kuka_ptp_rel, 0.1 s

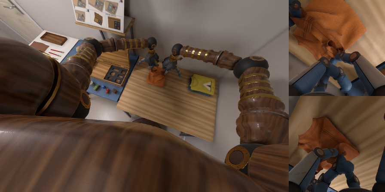R joints 20 76 -111 79 82 -62 -117, 709 -2 116, 0 10 -99, -100 2 0, 2, tips 0 -8 177, 140 0 161, 0 13 180, 26 0 113. L joints 37 67 -102 83 72 -73 49, 713 144 114, -1 -9 -100, -100 2 1, 0, tips 0 7 176, -26 0 114, 0 -13 179, -140 0 160. Torso joints 494. Base. Head 18 69. Camera 93 19 932, 34 11 -93, 31 -95 0

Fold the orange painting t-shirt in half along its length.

R: PTP_REL {A1 -0.33, A2 -0.41, A3 0.09, A4 -1.02, A5 0.04, A6 0.14, A7 -0.64}
R: GRIP(0.0)
L: PTP_REL {A1 -0.43, A2 -0.25, A3 0.12, A4 -0.95, A5 -0.01, A6 0.23, A7 -0.49}
L: GRIP(0.2)
